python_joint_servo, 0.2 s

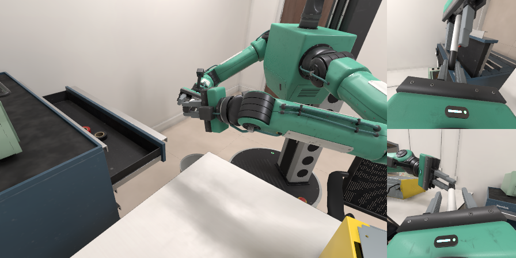R joints 58 -3 -73 83 -59 -2 -81, 566 336 923, 25 94 22, 92 -30 25, 52. L joints -11 83 14 114 126 -31 -139, 576 391 938, 70 -65 -30, -15 27 -95, 17. Torso joints 456. Camera 615 941 1218, -9 -84 -53, -100 8 4
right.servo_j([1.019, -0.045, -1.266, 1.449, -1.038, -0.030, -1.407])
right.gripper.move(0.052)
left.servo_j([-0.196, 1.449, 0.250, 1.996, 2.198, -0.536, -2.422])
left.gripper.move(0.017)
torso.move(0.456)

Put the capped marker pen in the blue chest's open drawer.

right.servo_j([1.015, 0.010, -1.281, 1.512, -1.031, -0.046, -1.402])
left.servo_j([-0.196, 1.450, 0.250, 1.997, 2.198, -0.535, -2.421])
left.gripper.move(0.000)
